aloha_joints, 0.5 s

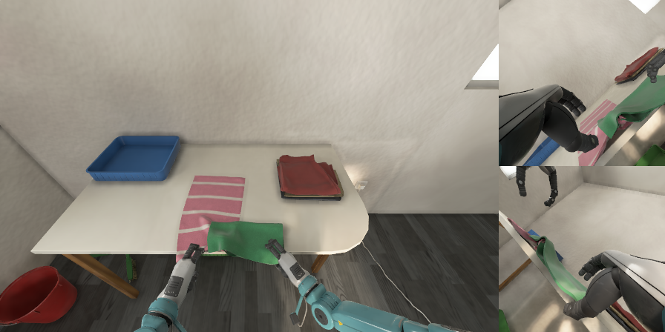R joints 19 27 -78 62 -121 -47 161, 402 -85 15, 63 43 -65, 53 37 76, 60, tips 15 10 125, 21 85 125, 4 85 125. L joints -31 17 -20 114 -85 -15 91, 336 155 117, 63 -11 -77, -76 14 -64, 51, tips 14 -14 124, 21 -80 125, 4 -80 125. Torso joints 449. Base. Head 0 42. Camera 113 0 712, 74 0 -67, 0 -100 0
[-0.538, 0.304, -0.358, 1.988, -1.485, -0.267, 1.594, 0.53, 0.014, -0.014, 0.124, 0.021, -0.080, 0.125, 0.004, -0.080, 0.125, 0.324, 0.470, -1.362, 1.083, -2.106, -0.813, 2.817, 0.62, 0.015, 0.010, 0.125, 0.021, 0.085, 0.125, 0.004, 0.085, 0.125, 0.449, 0.000, 0.000, 0.000, 0.000, 0.734]

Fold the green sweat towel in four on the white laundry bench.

[-0.538, 0.304, -0.357, 1.988, -1.484, -0.268, 1.593, 0.54, 0.015, -0.013, 0.124, 0.021, -0.080, 0.125, 0.004, -0.080, 0.125, 0.303, 0.513, -1.344, 1.174, -2.084, -0.789, 2.768, 0.51, 0.015, 0.014, 0.124, 0.021, 0.080, 0.125, 0.004, 0.082, 0.125, 0.449, 0.000, 0.000, 0.000, 0.000, 0.735]
